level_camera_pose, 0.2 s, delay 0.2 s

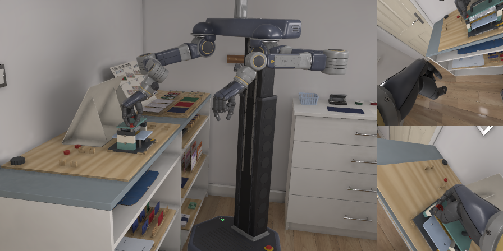R -230 432 1550, 0 100 0, -97 0 -23, 2, tips 22 37 122, 17 62 125, 6 45 62, -10 43 56, -22 42 51. L 134 361 1403, 1 100 0, 96 -1 29, 12, tips 15 -28 124, 15 -66 126, 6 -44 74, -10 -40 66, -22 -39 59. Base. Camera 569, 0 27 96, 100 -1 0
R442608637500600500403500477002t500500500i500500500m500500500r500500500l500500500 L534590601501600500596499529012t500500500i500500500m500500500r500500500l500500500 B500500500

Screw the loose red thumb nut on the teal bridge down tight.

R442608638500600500403500477000t497522491i504471487l501500500 L534590601501600500596500529012r500499499
